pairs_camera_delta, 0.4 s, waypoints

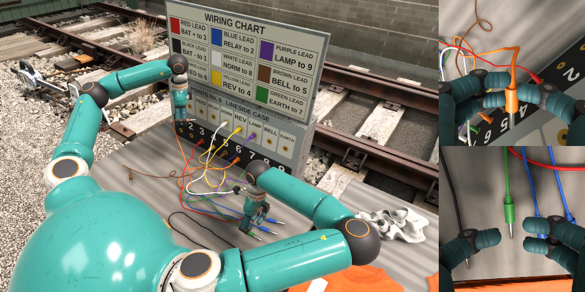R 107 258 981, 0 78 62, 63 -48 61, 21, tips 0 -19 130, 12 18 131, -12 19 130. L -143 -91 1173, -1 79 61, -6 -61 79, 5, tips 0 12 128, 12 -8 130, -12 -11 131. Base. Camera 1705, 1 -79 -62

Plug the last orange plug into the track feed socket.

R: position x=+0 y=+0 z=+0 rotation rx=+0.1 ry=-0.1 rz=+0.0 grip=-1 thumb thumb_x=+0 thumb_y=+0 thumb_z=+0 index index_x=+0 index_y=+1 index_z=+0 middle middle_x=+0 middle_y=+0 middle_z=+1 | L: position x=+17 y=-7 z=+11 rotation rx=+0.7 ry=-26.3 rz=-20.0 grip=-4 thumb thumb_x=+0 thumb_y=-21 thumb_z=-16 index index_x=+0 index_y=+20 index_z=-13 middle middle_x=+0 middle_y=+22 middle_z=-14 | base forward=+0 left=+0 turn_left=+0.0
